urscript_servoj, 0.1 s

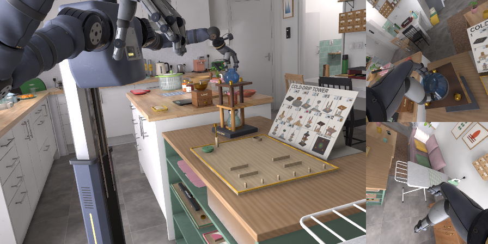R joints -18 69 60 117 81 -98 8, 374 -500 499, 0 0 -100, 100 0 0, 96, tips 15 -12 123, 21 106 124, 4 106 125, -13 107 122, -28 104 102. L joints 111 104 -109 98 56 -69 53, 395 674 364, 0 0 -100, -59 -81 0, 49, tips 15 -14 124, 24 -78 125, 6 -78 125, -10 -43 56, -22 -42 51. Torso joints 876. Base. Camera 564 -992 496, -27 93 -24, 96 25 -9
servoj([-0.3136, 1.2088, 1.0471, 2.0333, 1.4119, -1.7116, 0.1447]) # right
rq_move(0) # right
set_thumb([0.015, -0.012, 0.123]) # right
set_index([0.021, 0.106, 0.124]) # right
set_middle([0.004, 0.106, 0.125]) # right
set_ring([-0.013, 0.107, 0.122]) # right
set_little([-0.028, 0.104, 0.102]) # right
servoj([1.9409, 1.8164, -1.8998, 1.7109, 0.9830, -1.1982, 0.9334]) # left
rq_move(125) # left
set_thumb([0.015, -0.014, 0.124]) # left
set_index([0.024, -0.078, 0.125]) # left
set_middle([0.006, -0.078, 0.125]) # left
set_ring([-0.010, -0.043, 0.056]) # left
set_little([-0.022, -0.042, 0.051]) # left
set_torso([0.876])
set_base([0.000, 0.000, 0.0000])

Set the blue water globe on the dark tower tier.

servoj([1.9423, 1.8161, -1.8930, 1.7108, 0.9853, -1.2043, 0.9291]) # left
rq_move(107) # left
set_thumb([0.015, -0.010, 0.124]) # left
set_index([0.024, -0.082, 0.125]) # left
set_middle([0.006, -0.082, 0.125]) # left
set_little([-0.021, -0.042, 0.052]) # left
set_base([0.000, 0.000, 0.0001])
